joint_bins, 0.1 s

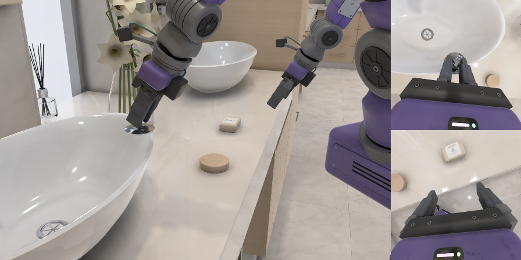R joints -31 49 -17 112 129 2 34, 499 25 129, 40 28 -87, 57 -82 0, 94. L joints -6 8 -59 129 57 1 111, 312 507 214, 38 33 -86, 66 -75 0, 21. Torso joints 236. Camera -338 708 465, 83 -41 -38, -44 -90 0

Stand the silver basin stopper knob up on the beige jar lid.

129 128 128 128 128 128 128 255 116 128 128 133 128 125 126 27 128
